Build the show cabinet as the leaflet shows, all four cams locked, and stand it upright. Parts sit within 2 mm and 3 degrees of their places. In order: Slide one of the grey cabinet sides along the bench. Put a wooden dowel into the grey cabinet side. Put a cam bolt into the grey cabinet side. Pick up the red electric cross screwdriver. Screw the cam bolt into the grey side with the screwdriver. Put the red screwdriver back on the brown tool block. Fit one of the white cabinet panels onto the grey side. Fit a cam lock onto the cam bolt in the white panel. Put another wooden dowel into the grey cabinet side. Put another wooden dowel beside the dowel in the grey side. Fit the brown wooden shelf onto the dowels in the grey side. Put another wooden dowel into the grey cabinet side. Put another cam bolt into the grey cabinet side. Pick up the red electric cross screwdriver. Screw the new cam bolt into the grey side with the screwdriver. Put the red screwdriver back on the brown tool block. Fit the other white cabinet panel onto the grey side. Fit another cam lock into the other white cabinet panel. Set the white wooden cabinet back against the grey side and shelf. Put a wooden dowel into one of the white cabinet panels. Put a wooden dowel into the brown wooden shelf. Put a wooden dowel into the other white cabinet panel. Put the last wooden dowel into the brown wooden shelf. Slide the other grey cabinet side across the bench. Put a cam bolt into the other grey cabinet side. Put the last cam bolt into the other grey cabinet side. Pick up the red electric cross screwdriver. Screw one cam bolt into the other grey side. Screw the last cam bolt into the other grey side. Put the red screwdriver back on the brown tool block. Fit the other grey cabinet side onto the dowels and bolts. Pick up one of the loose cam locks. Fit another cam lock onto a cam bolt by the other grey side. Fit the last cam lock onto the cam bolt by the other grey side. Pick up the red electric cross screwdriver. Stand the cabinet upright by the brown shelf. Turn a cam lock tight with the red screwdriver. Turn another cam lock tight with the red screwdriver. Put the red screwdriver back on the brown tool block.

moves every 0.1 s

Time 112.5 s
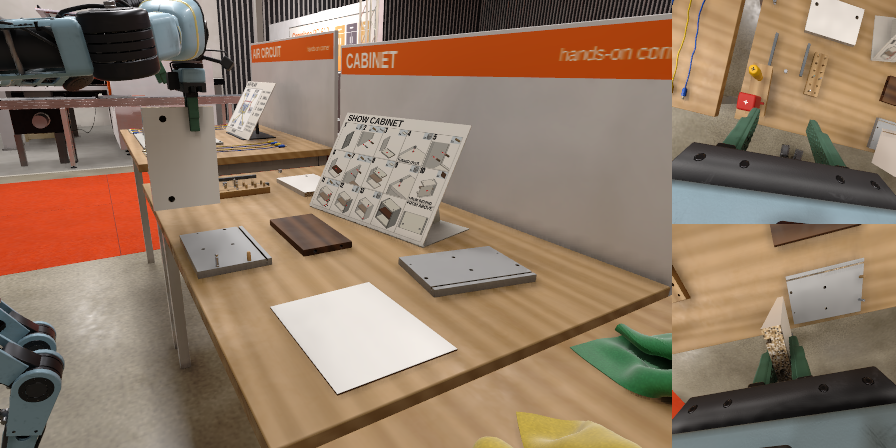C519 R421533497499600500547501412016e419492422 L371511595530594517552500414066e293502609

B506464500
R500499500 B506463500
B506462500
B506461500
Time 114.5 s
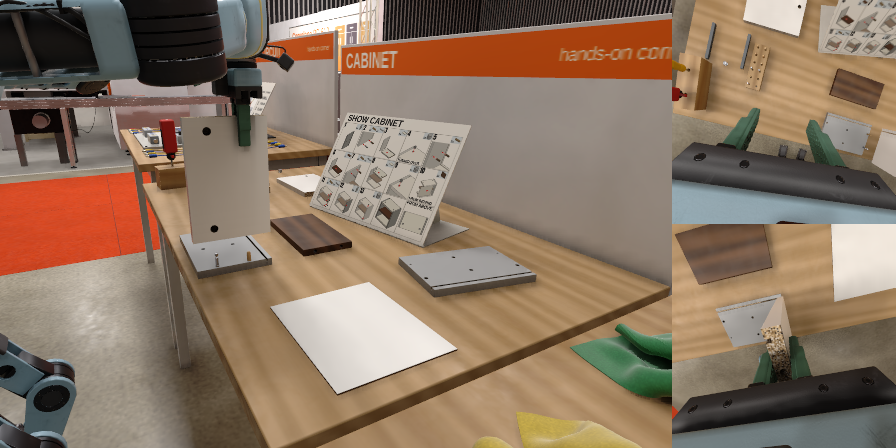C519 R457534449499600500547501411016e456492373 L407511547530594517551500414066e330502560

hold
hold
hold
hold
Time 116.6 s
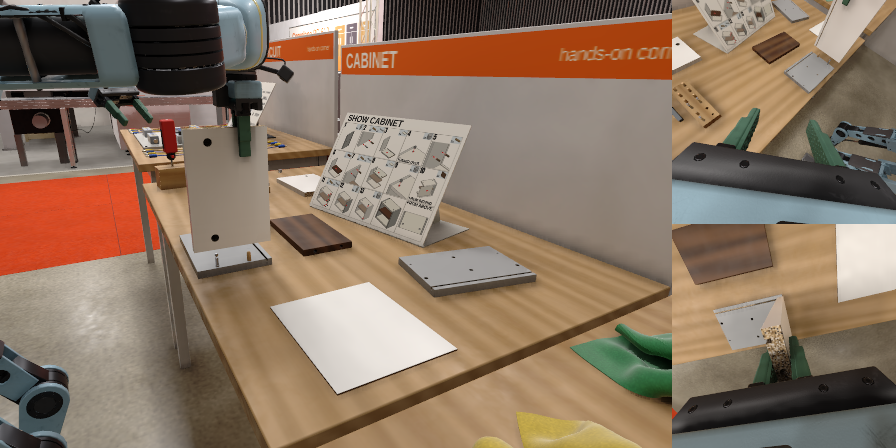C519 R457538450499600500547501411016e456494373 L370534542567564462451500413066e259489542

hold
hold
hold
hold
R499504502500501500500
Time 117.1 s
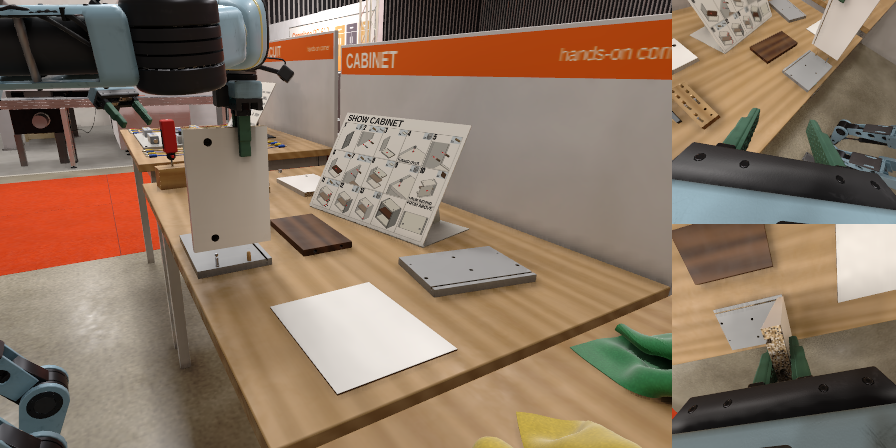C519 R457538450499600500547501411016e456494373 L369535542566564461450500414066e259489541

R498509504
R498507504500501500500
hold
hold
hold
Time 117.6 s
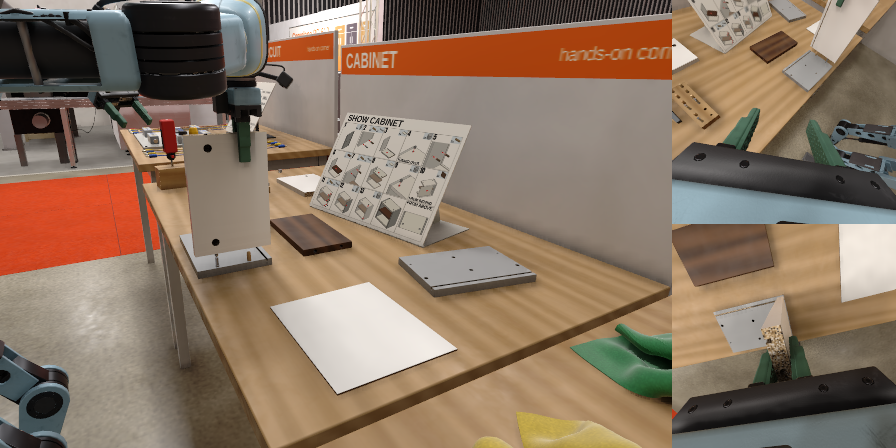C519 R456541451500600501545501411016e456496374 L369535542566564461450500414066e259489541

R500502499
R500505499500500499500
R500508500
R500508500
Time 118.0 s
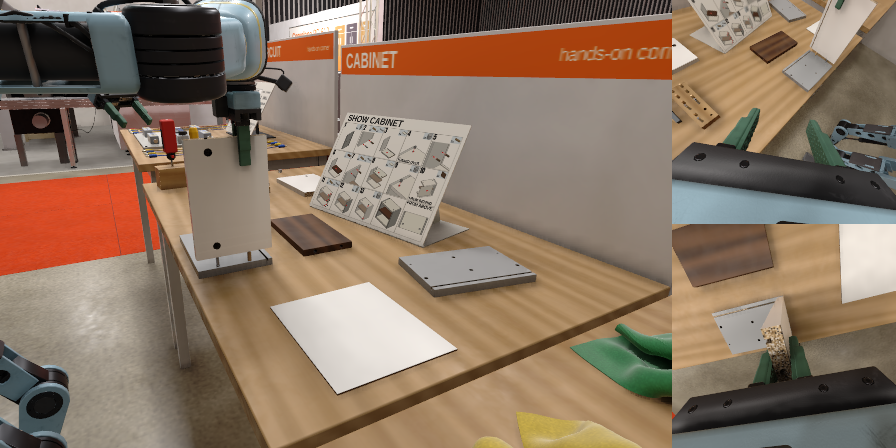C519 R456543451501600501545500411016e456497374 L369535542566564461450500414066e259489541

R500510500
R500511500
R500509500
hold
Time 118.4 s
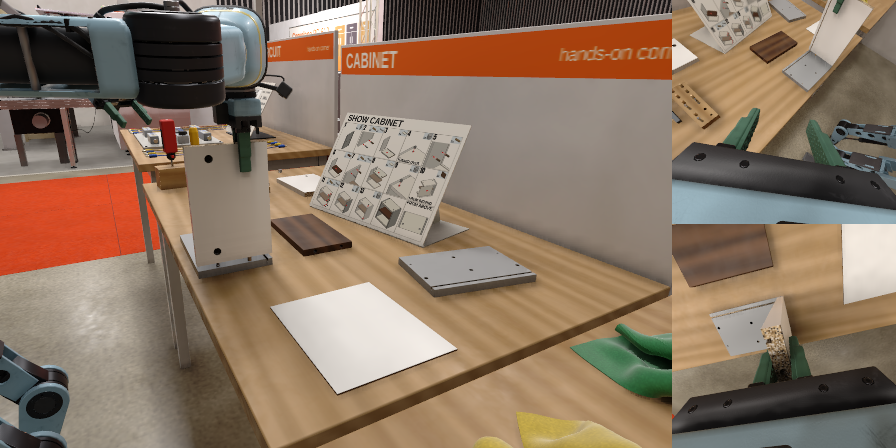C519 R456546451501600501545500411016e456498374 L369535541566564461450500414066e259489541

hold
R500503499
R500500499
hold
hold
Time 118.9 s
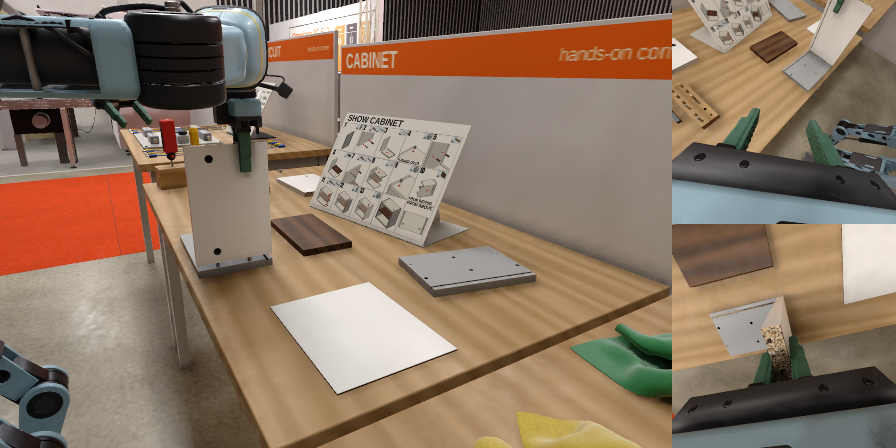C519 R456546451501600501545500411016e456498374 L369535542566564461450500414066e259489542

hold
R500501500500500500514
hold
hold
hold
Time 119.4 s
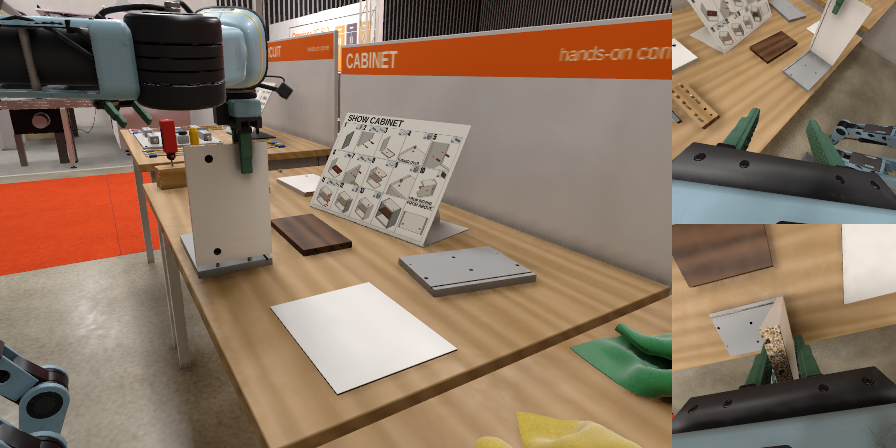C519 R456546451501600501545500411030e456499374 L369535542566564461450500414066e259489541

R500506500
R500518500
R500525500
R500522500
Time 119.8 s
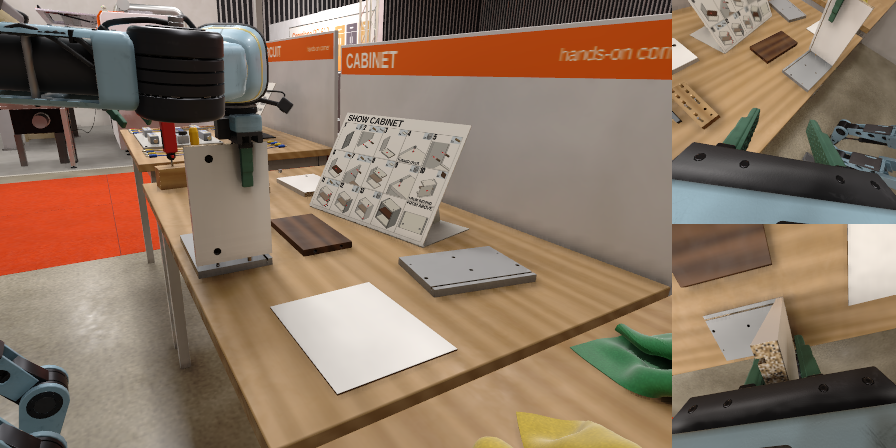C519 R456554451501600501545500411030e456502374 L369535542566564461450500414066e259489541

R500517500e500505500
R500516500
R501521499
R501524499
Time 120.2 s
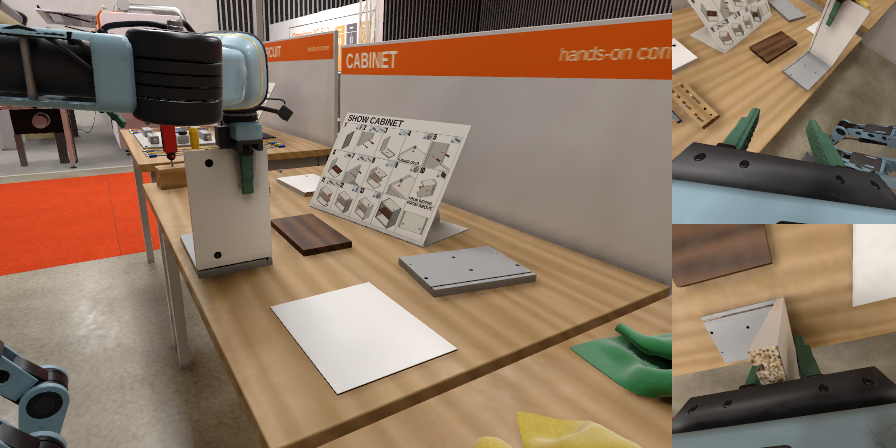C519 R456556451501600501545501411030e456503374 L369535541567564461450500414066e259489541

R500524499
hold
hold
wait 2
R501511498499500499510
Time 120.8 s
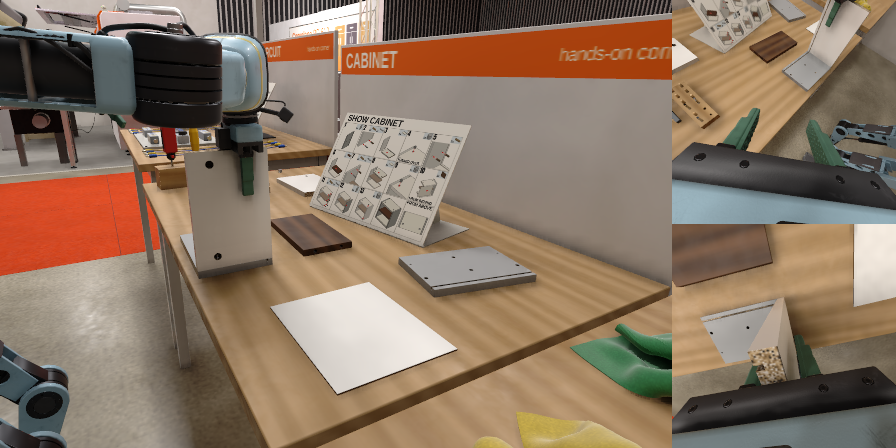C519 R456557452500600501545501411030e456504374 L369535541566564461450500414066e259489542

R501499498
R500479500
R500458500
R499448500e500472502
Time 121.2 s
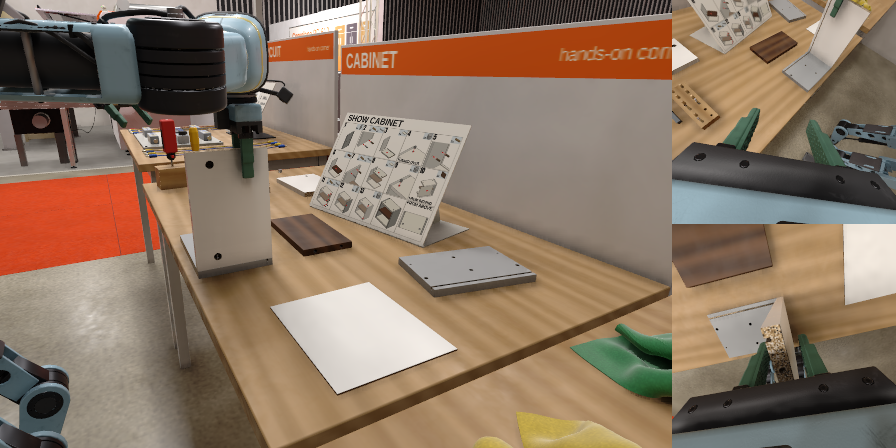C519 R456545451501600501545500411040e456500374 L369535542566564461450500414066e259489541

R499451500e499471503
R500461500
R501473500
R500486500
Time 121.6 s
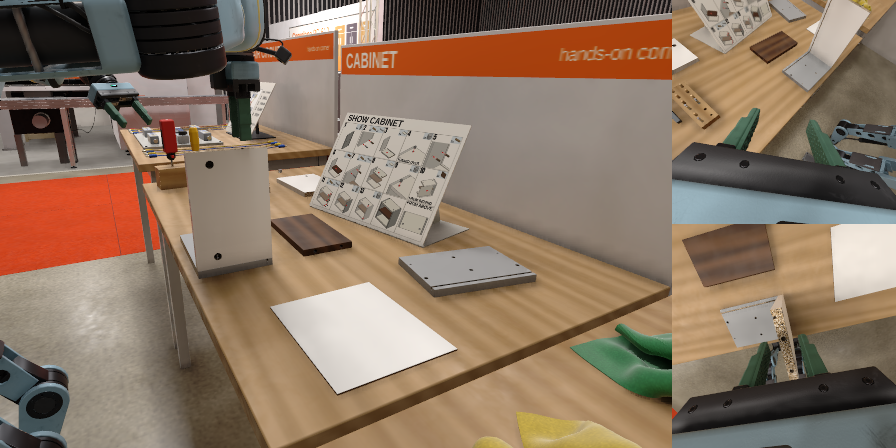C519 R456530451501600501545500411040e456490375 L369535542566564461450500414066e259489542

R500495500
hold
hold
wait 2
R500493500
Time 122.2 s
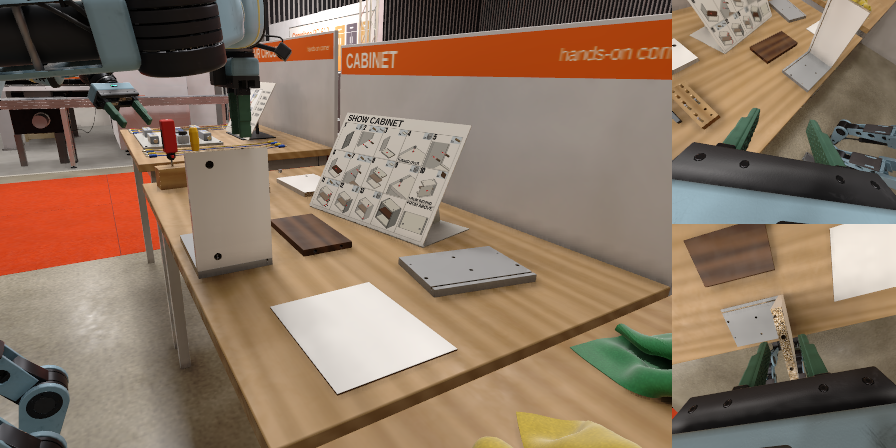C519 R456530451501600500545500411040e456490375 L369535542566564461450500414066e259489542

R500486500
R500482500e498484500
R500485500e498482499
R500490500e498486499
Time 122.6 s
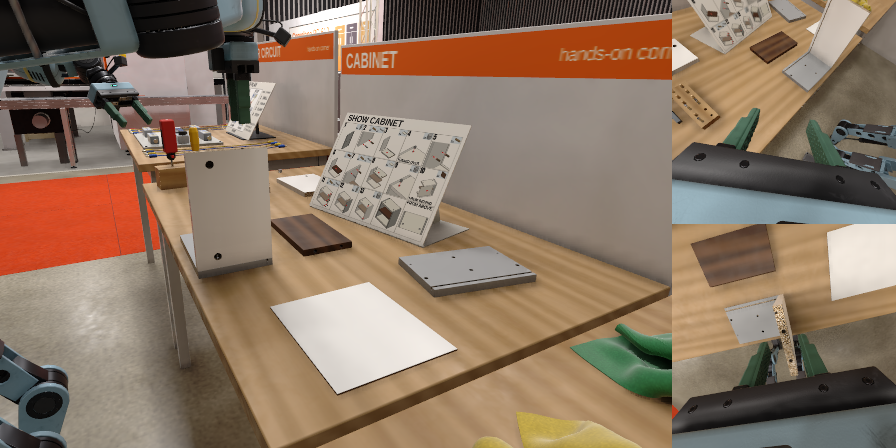C519 R456523451501600501545500411040e455484375 L369535542566564461450500414066e259489542

hold
hold
hold
hold
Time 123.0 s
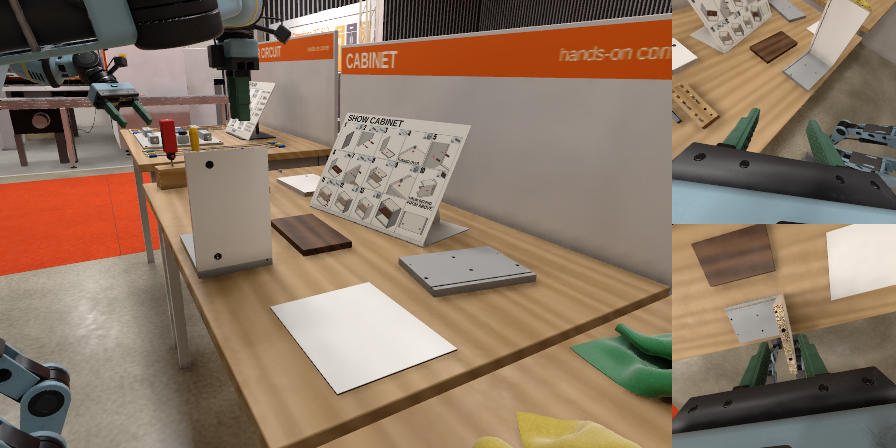C519 R456522451501600500545500411040e455483375 L369535542566564461450500414066e259488542

hold
B501501500
B502503498
B504507496
B507511494
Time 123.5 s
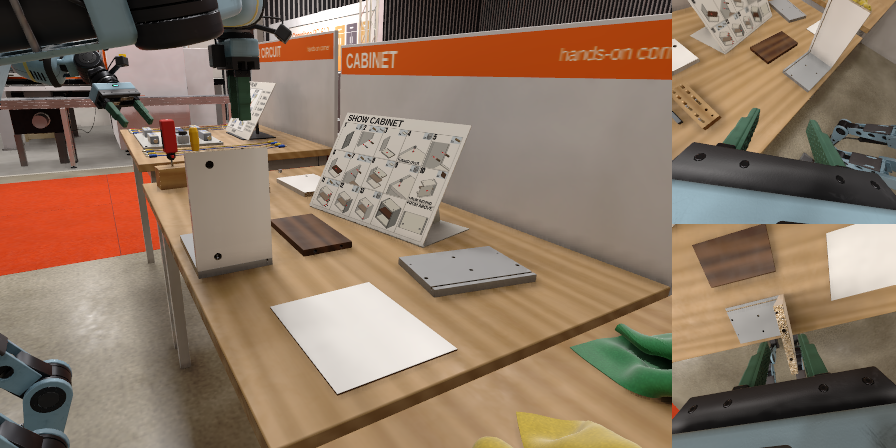C519 R457522452501600501545500411040e455483376 L370535543566564461449500414066e260488544

L500501501 B510514493
B513517491
B515520489
B517523487
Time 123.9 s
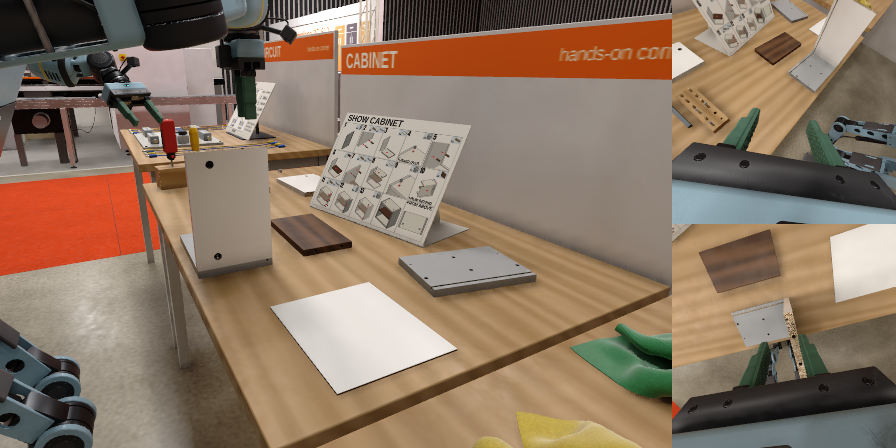C519 R458522457501600501543500410040e455483382 L374535549565564460447500415066e265488554

B518526486
B520529485
B522531484
B524533482
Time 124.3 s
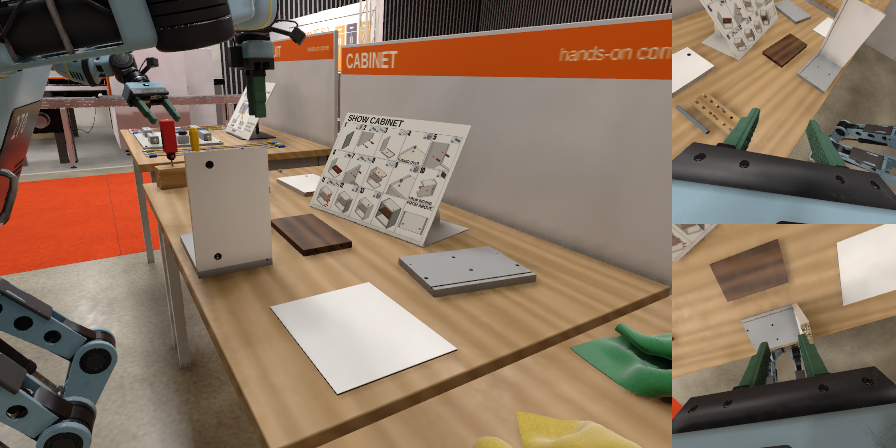C519 R462522466501600501538500408040e455483391 L382535563563564456443500418066e273488572

B525535481
R500500500 B526536480
B527537480
B528538479
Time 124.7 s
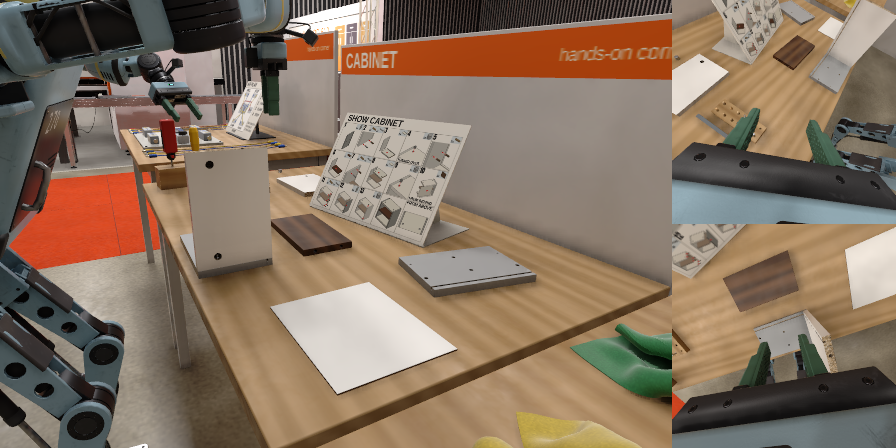C519 R467522476501600500534500406040e456483402 L392535577561564453439500421066e285488594

B529539479
B529539479
B528538479
B527538479
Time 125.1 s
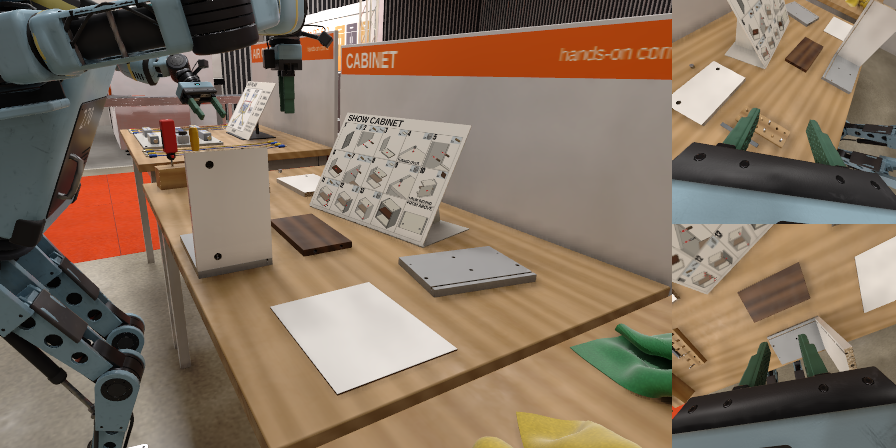C519 R475522489501600500527500404040e458483415 L408535595557564449434500425066e299488617

B527537480
B527536481
B526535481
B524534482
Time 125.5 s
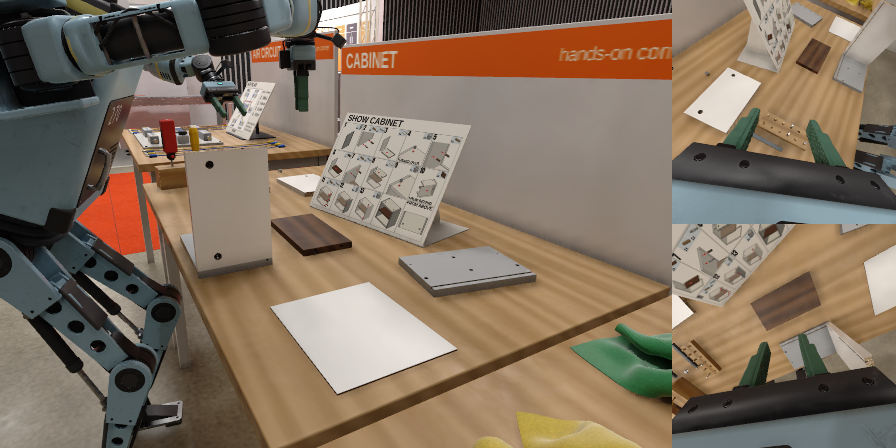C519 R482522500501600500521500402040e461483427 L421535609554564446429500429066e314488638

B522532483
B521529484
B519526485
B517524487
